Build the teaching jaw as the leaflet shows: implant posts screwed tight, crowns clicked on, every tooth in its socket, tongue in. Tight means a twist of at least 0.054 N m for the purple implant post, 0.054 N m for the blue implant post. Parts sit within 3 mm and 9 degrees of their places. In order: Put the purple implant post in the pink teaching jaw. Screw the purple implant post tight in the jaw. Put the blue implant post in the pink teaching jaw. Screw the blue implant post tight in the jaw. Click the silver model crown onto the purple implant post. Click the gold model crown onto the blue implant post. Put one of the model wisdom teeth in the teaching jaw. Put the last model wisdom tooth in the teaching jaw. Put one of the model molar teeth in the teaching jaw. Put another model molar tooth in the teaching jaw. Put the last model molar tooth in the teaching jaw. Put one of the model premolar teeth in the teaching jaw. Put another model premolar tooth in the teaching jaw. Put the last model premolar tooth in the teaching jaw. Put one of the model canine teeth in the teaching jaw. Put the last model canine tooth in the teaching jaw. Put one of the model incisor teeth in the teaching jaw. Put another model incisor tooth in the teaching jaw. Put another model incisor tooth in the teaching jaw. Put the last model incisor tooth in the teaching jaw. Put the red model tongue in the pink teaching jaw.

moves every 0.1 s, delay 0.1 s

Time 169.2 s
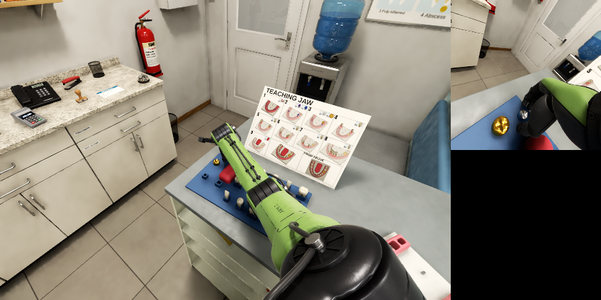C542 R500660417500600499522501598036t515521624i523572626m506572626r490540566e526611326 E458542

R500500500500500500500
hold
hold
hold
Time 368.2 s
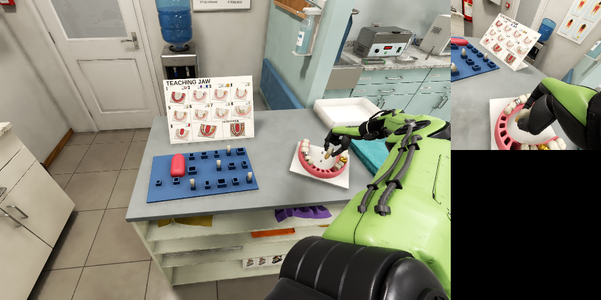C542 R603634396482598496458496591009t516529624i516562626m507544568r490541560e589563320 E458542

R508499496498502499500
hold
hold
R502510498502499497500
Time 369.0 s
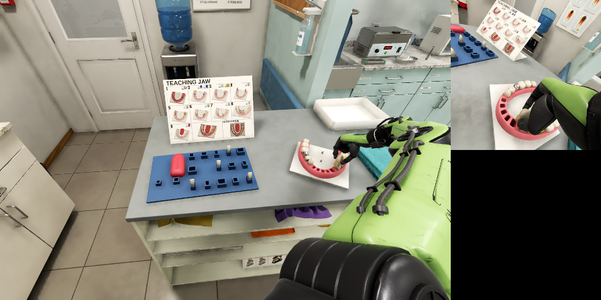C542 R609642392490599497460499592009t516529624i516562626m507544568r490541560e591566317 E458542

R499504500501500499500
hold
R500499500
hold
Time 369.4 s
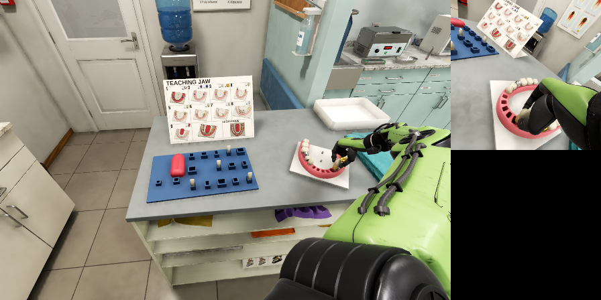C542 R609644392491600498460499592009t516529624i516562626m507544568r490541560e591566317 E458542

hold
R498501501501499500500
R497504501501499499500
R497509500501500498500
R498512499502500497500
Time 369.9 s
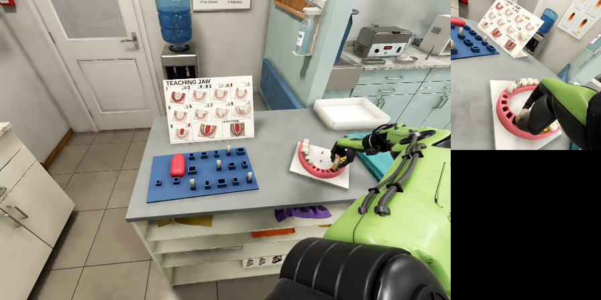C542 R609645392492600499459498591009t516529624i516562626m507544568r490541560e591566317 E458542

R499513499502500497500
R498512499502500497500
R498510499502500498500
R499508499502500498500
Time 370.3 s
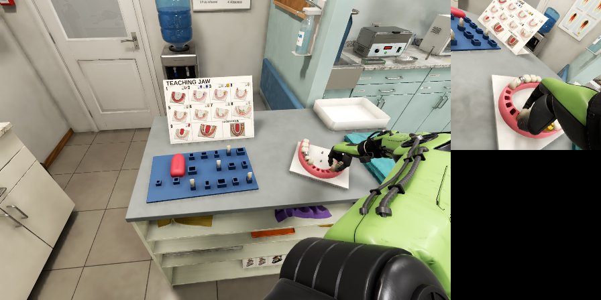C542 R608651392497600502459497591009t516529624i516562626m507544568r490541560e592568315 E458542

hold
R500501500
hold
hold
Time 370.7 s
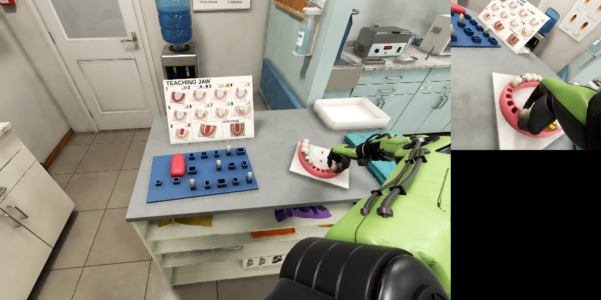C542 R608652392498600503459496591009t516529624i516562626m507544568r490541560e593568315 E458542

hold
Rt500502500i500497500
Rt500499500i500499500
Rt500498500i500501500
Rt500497500i500503500
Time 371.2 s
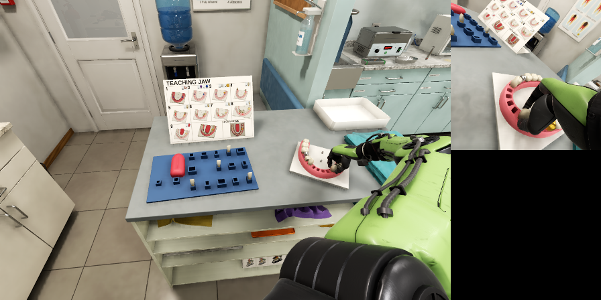C542 R608652392498600503459496591010t516528624i516562626m507544568r490541560e593568315 E458542

Rt500496500i500504500
Rt500495500i500508499m500500502r500500502
Rt500497500r500499504
Rm500500502r500499504
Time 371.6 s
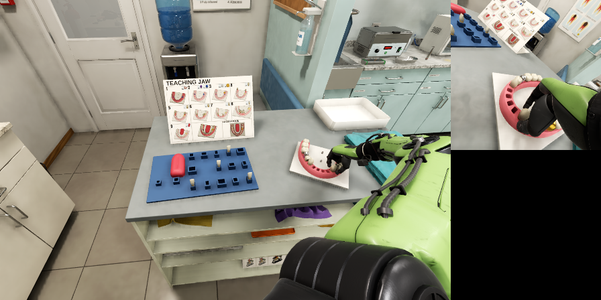C542 R608652392498600503459496591016t515524624i516567626m507544569r490541561e593568315 E458542

Ri499501500m499500504r500499503
Rr500500502
Rm500500503
hold
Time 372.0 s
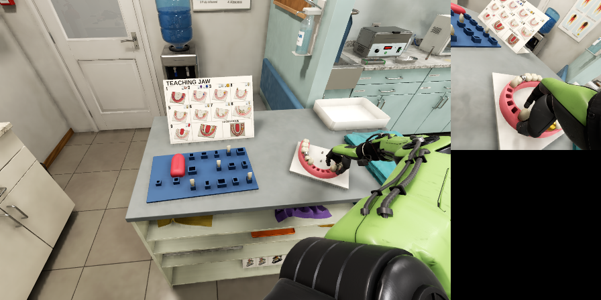C542 R608652392498600503459496591020t515523624i515571625m506543573r490540565e593568315 E458542

hold
hold
R500495500499500502500
R500487500498500504500
R500476501497499507500
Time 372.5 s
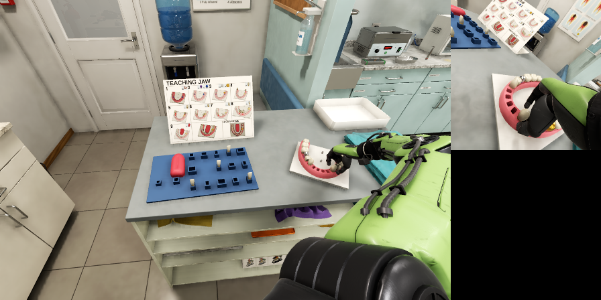C542 R608650392496600502459496591020t515523624i515571625m507543574r490540566e593568315 E458542

R501463502495499509500
R489461507497496509500
R469472516501492508500
R453485522506490505500
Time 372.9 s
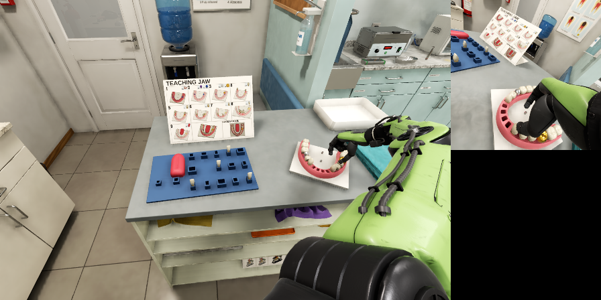C542 R602635396482598498454494589020t515523624i515571625m507543574r490540566e589564319 E458542

R445494523508489503500
R441498521509489503500
R440501518510491503500
R440500515511492503500
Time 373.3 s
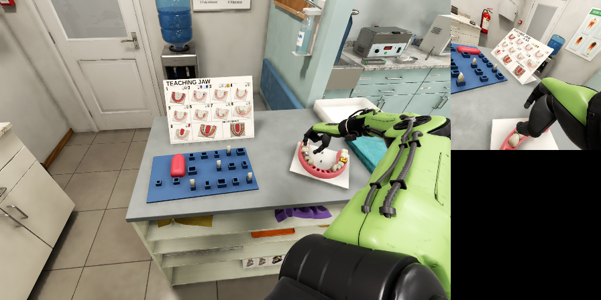C542 R577633405478597507442481579020t515523624i515571625m507543574r490540566e587561322 E458542

R439500511512493502500
R438501507512496502500
R437501503512498503500
R437501499513500503500
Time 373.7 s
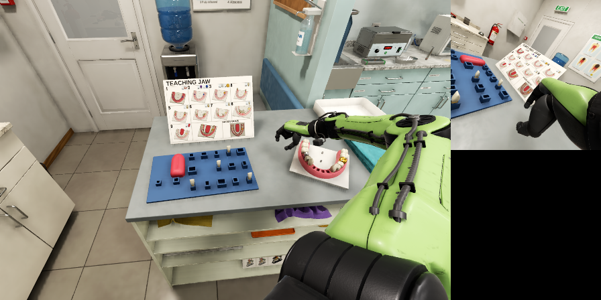C542 R550634409474594522437466570020t515523624i515571625m507543574r490540566e588562321 E458542

R438502496513503503500
R440502491512507504500
R443501486511510504500
R449500484509513504500
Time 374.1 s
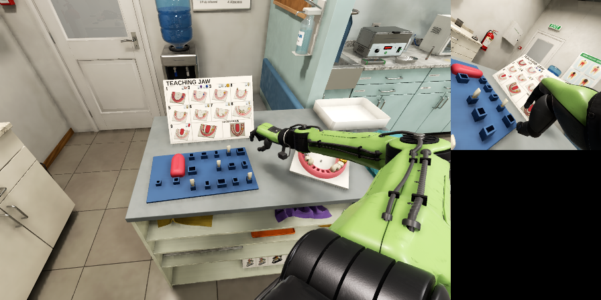C542 R524634407473587540445452568020t515523624i515571625m507543574r490540566e589574317 E458542

R455500483506515504500
R459500482503517504500
R463500483499519504500
R463500484495519504500
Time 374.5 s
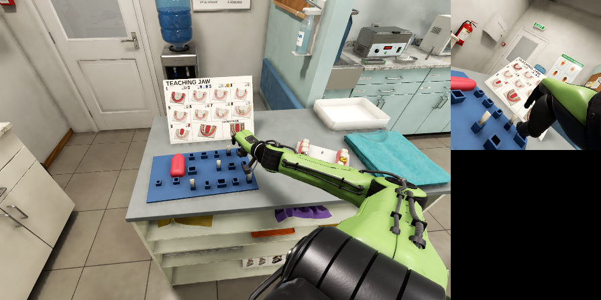C542 R507634400480584550466446577020t515523624i515571625m507543574r490540566e582599310 E458542

R462499485491518503500
R460499484487516501500
R456499482482513500500
R453500479478509498500
